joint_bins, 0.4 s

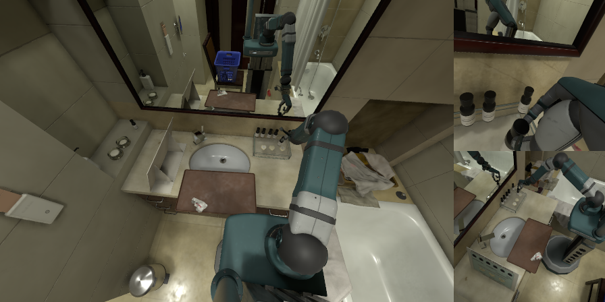R joints 12 61 88 -13 38, 726 -114 961, 28 31 -91, 75 -66 0, 11, tips 15 26 124, 15 61 126, 6 44 72. Torso joints 815. Base. Head 8 55. Camera 12 183 1756, 57 8 -82, 14 -99 0

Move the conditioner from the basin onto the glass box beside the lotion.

127 168 47 168 129 22 128 128 128 128 128 128 128 128 128 128 128 128 128 128 128
